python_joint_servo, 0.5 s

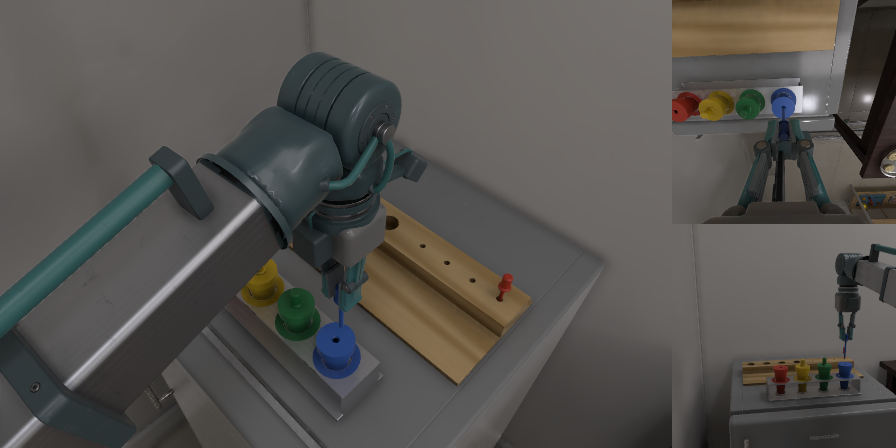R joints -5 102 124 126 0 -102 5, 743 56 198, 1 0 -100, 0 -100 0, 12. Torso joints 637. Camera 515 -172 652, 47 49 -74, 71 -70 -1
arm.servo_j([-0.082, 1.781, 0.124, 0.126, -0.005, -1.777, 0.080])
arm.gripper.move(0.012)
torso.move(0.637)

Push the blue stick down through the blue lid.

arm.servo_j([-0.084, 1.760, 0.119, 0.121, -0.003, -1.759, 0.083])
arm.gripper.move(0.009)
